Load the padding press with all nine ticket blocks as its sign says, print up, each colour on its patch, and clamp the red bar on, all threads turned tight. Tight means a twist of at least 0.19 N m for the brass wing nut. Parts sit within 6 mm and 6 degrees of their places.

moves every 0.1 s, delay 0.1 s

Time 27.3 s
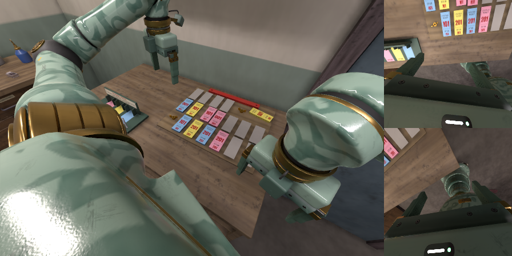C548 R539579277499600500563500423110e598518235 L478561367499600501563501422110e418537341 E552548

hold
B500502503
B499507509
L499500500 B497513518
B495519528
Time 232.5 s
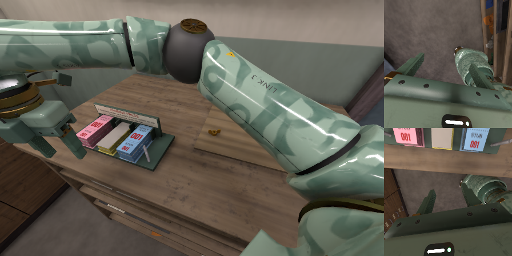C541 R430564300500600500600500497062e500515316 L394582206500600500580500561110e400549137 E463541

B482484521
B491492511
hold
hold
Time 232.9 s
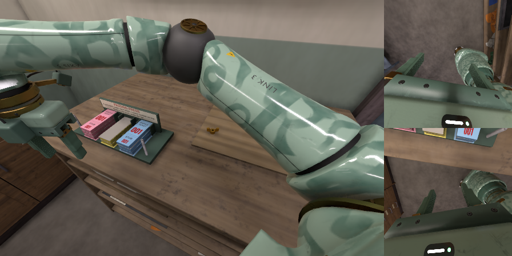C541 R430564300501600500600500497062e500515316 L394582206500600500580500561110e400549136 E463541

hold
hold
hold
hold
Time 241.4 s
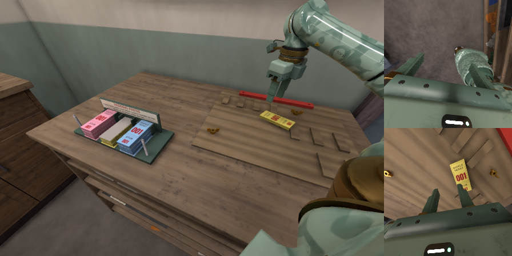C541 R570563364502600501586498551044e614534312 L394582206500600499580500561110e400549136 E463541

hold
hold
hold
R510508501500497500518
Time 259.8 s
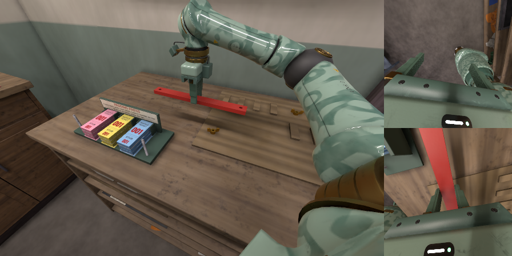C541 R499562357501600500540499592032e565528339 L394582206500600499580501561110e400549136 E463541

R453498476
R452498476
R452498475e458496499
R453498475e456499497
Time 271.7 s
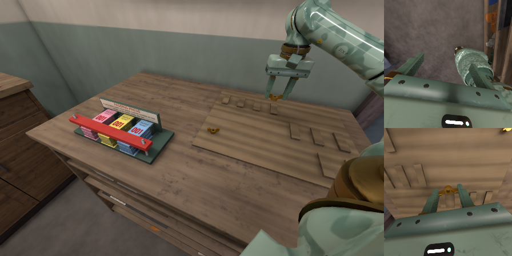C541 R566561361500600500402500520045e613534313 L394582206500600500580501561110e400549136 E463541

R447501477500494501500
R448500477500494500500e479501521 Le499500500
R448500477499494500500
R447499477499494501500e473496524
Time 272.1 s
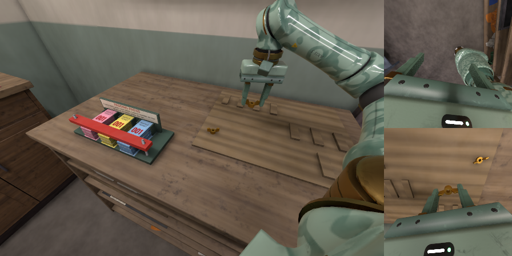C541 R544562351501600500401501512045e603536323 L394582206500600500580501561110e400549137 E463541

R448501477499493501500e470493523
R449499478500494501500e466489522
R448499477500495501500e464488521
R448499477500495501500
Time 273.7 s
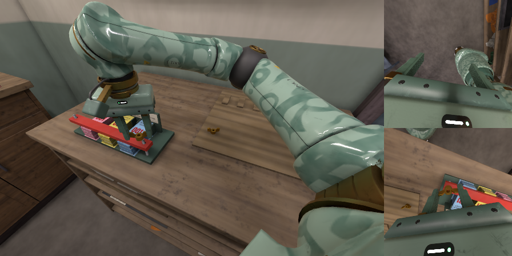C541 R466565316500600500401500485045e533528338 L394582206500600499580501561110e400549136 E463541

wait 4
R501500500
hold
hold
hold
R501504507
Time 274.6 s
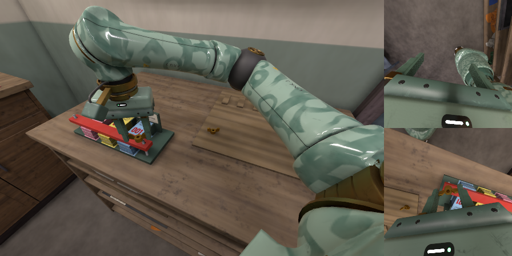C541 R466565316500600500401500485045e533529338 L394582206500600500580500561110e400549137 E463541

R500509514
R500510513
R500508508
R500507503
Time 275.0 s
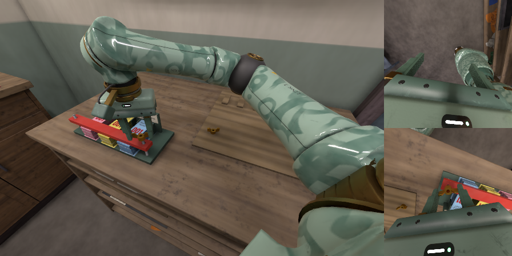C541 R466569321500600500401500485045e534533338 L394582206500600500580500561110e400549136 E463541

R500507500
R500507500
R501507500
hold
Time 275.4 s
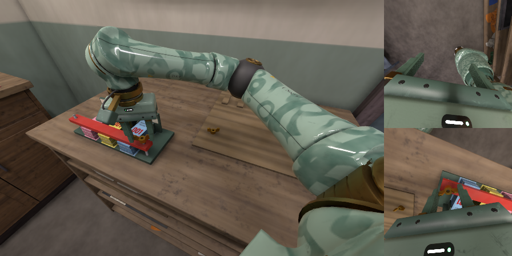C541 R466572322500600500401500485045e534535339 L394582206500600500580500561110e400549137 E463541

R501502499500503500500
R501502499500522500500
R501502499500543500500
R501502499500552500500
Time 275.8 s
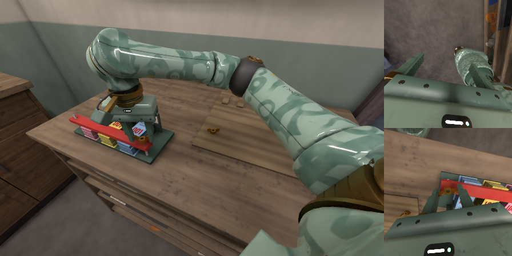C541 R466572322500600500402500517045e535532339 L394582206500600500580500561110e400549137 E463541

R502502499500551500500e503485499
R502502499500532500500
R502502499500512500500
hold
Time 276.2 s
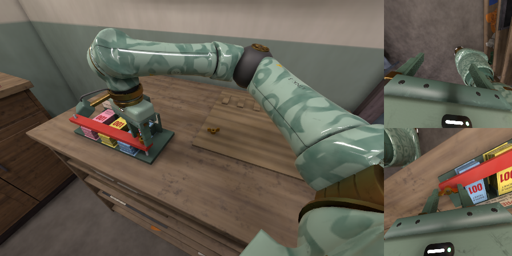C541 R466572322500600500421499561045e536527338 L394582206500600500580500561110e400549137 E463541

hold
R502501499500500499515
R502499499
hold
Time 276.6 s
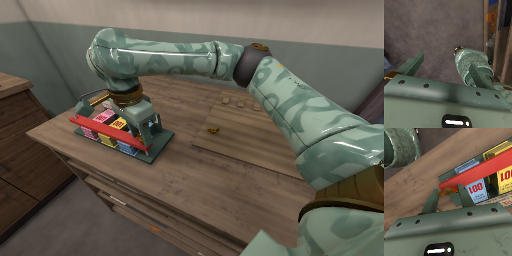C541 R466572321500600500421500561060e536527338 L394582206500600500580500561110e400549137 E463541

R502499500
R505498504
R510496507
R516495506
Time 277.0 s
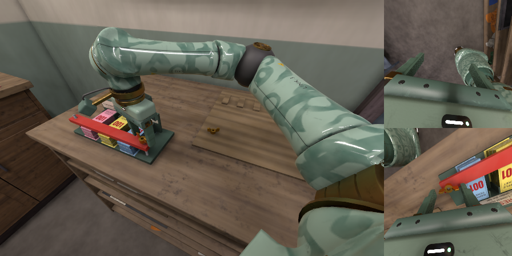C541 R468572323500600500421500561060e538526339 L394582206500600500580500561110e400549137 E463541

R521495502
R521496494
R519498488
R513500483
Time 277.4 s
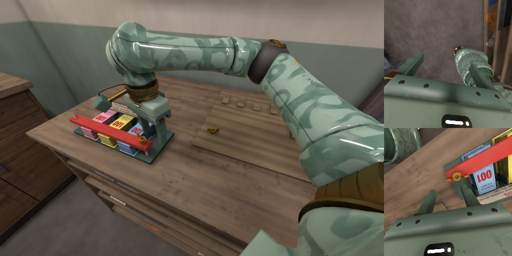C541 R476570321500600501421500561060e546525340 L394582206500600500580500561110e400549137 E463541

R507500480
R499499479499500500500
R491499479
R484500483
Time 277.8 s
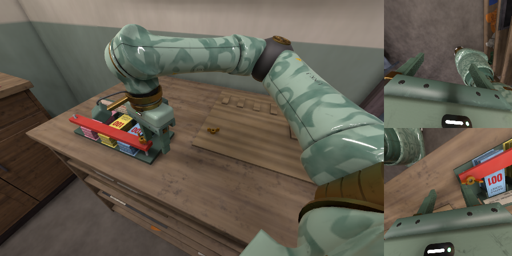C541 R477570313500600500421500562060e544523339 L394582206500600500580500561110e400549136 E463541

R480500488500500500500
R480500498
R483500507
R489500515
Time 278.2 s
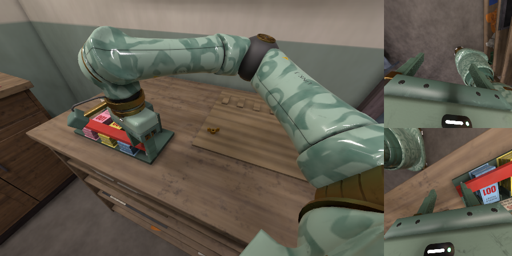C541 R469571311501600500421501562059e535523338 L394582206500600500580501561110e400549137 E463541

R495500520
R504500521
R512500520
R518500516
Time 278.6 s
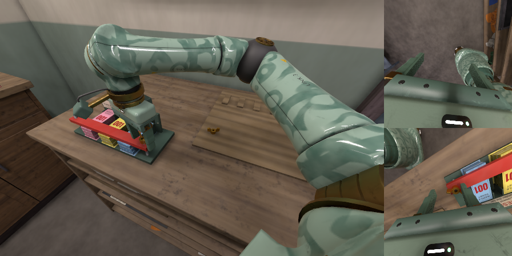C541 R469571320500600500421500561059e539525339 L394582206500600500580500561110e400549137 E463541

R521500509
R520499499
R517499490
R511499483e504500500
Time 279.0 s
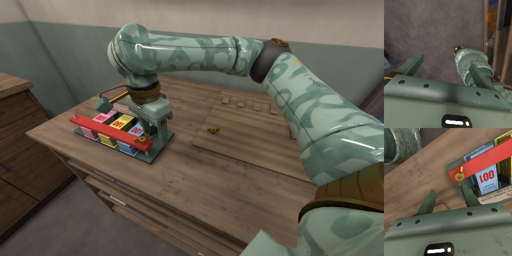C541 R477571320500600500421500562060e547525340 L394582206500600500580500561110e400549136 E463541

R504499479
R494500478
R486500480
R482500486
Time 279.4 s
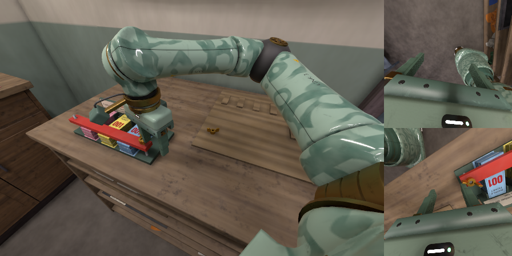C541 R475571312500600501421500562060e542524339 L394582206500600500580500561110e400549137 E463541

R480500493
R481500504
R485500512
R493500518
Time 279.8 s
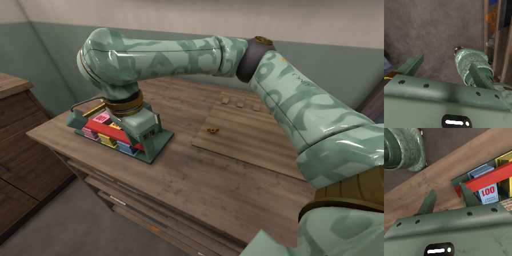C541 R468571313501600500421501562059e535524338 L394582206500600500580501561110e400549137 E463541

R500499521
R509499521
R516500518
R521500511
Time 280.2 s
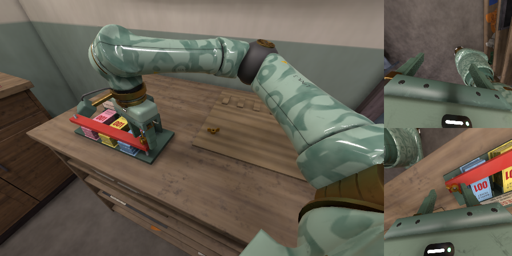C541 R470571321500600500421500561060e540526339 L394582206500600500580500561110e400549137 E463541

R522500503
R518500493
R513500485
R506500480
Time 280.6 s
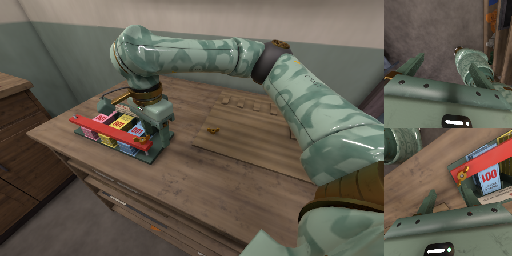C541 R478571319500600500421500562060e547525340 L394582206500600500580500561110e400549136 E463541

R498499478
R489499480
R483499484
R480500491
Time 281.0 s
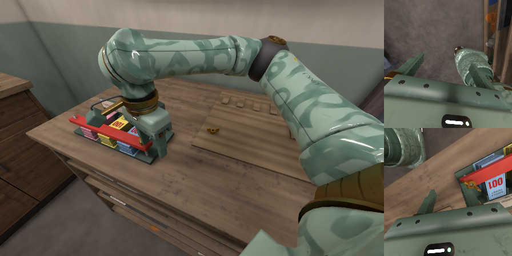C541 R474571311500600500421500562059e541523339 L394582206500600500580500561110e400549137 E463541

R481500498
R488500501
hold
hold
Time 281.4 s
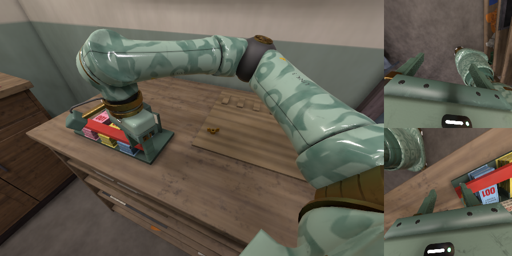C541 R469571311501600500421500562059e536523338 L394582206500600500580500561110e400549137 E463541

hold
R496499507
R493499515
R498500521
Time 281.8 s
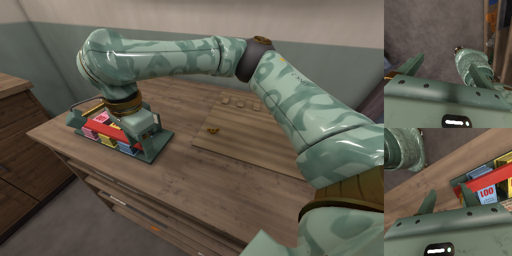C541 R467571314501600500421501562059e535524338 L394582206500600500580500561110e400549137 E463541

R505500522e511509504
R513500519
R519500515
R522499506
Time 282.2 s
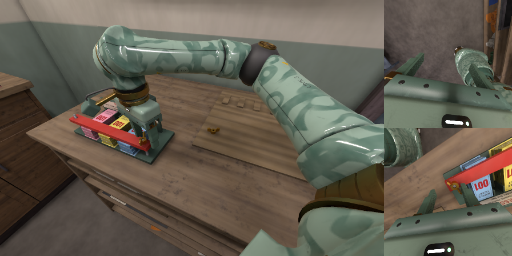C541 R472571321500600500421500561060e542526339 L394582206500600500580500561110e400549136 E463541

R520499497
R515500489
R509500482
R501500478
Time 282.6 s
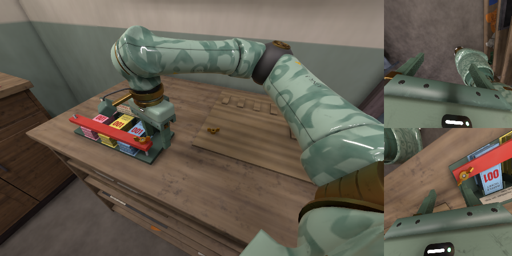C541 R478571318500600500421500562060e547526340 L394582206500600500580500561110e400549136 E463541

R493499478
R485499482
R480499487
R480500496
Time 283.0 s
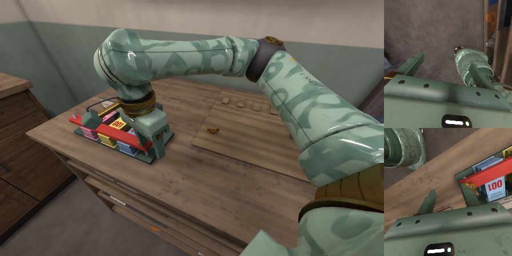C541 R473571310501600500421500562059e539524339 L394582206500600500580500561110e400549137 E463541

R482500505
R488500514
R492500518
R492500517
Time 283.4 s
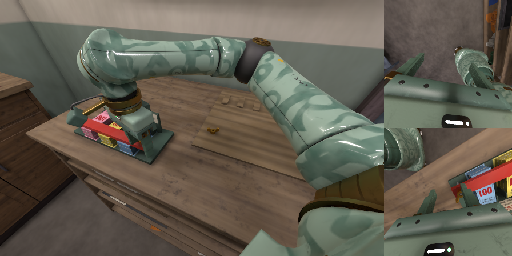C541 R467572315501600500421501562059e535525338 L394582206500600500580500561110e400549137 E463541

R492500513
R496501511
R501501510
R504501508
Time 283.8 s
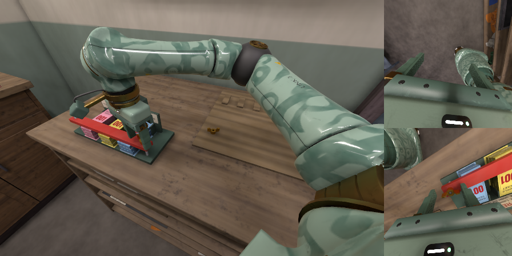C541 R465572320500600500421500562060e535526338 L394582206500600500580500561110e400549137 E463541

R504502505
hold
hold
hold
R501499500500498500500
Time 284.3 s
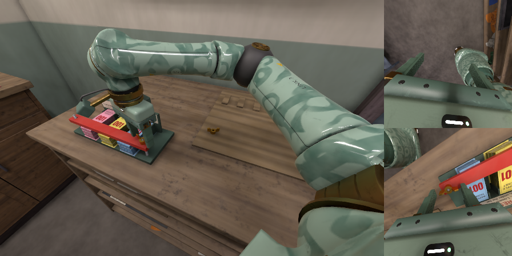C541 R466573322500600500421500562060e536527338 L394582206500600500580500561110e400549137 E463541

R501500500500496500460
R500500499500496500460
R500500498500497500460
R501500498500498500490
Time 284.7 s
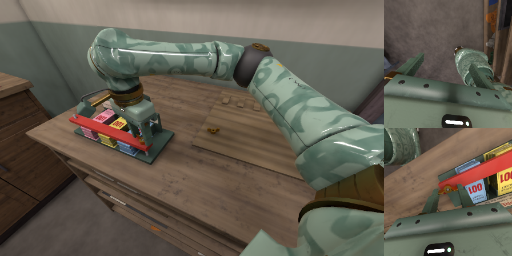C541 R466573322500600501418500557045e536527338 L394582206500600500580500561110e400549136 E463541

R501500498499503500490
R501500498499522500490
R501500498500542500500
R501500498500552500500
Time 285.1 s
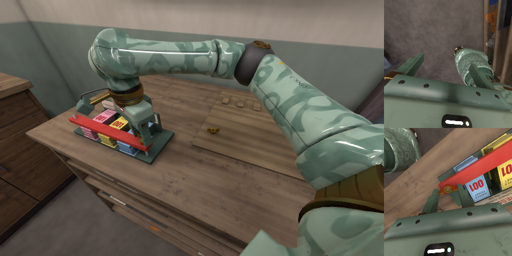C541 R466573322500600500440500580045e536524338 L394582206500600500580500561110e400549137 E463541

R501500498500554500500e501485497
R501500498500554500500
R501500499500554500500
R501500499500554500500
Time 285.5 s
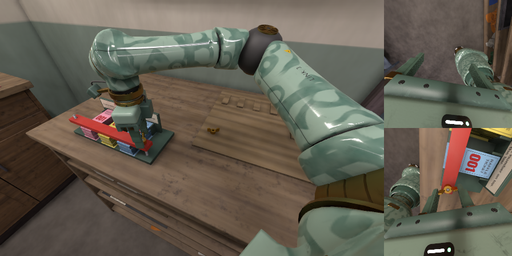C541 R466573322500600500516500599045e537517336 L394582206500600500580500561110e400549137 E463541

R501500499500554500500
R501499499500554500500
R501499499500554500500
R501499500500553501500
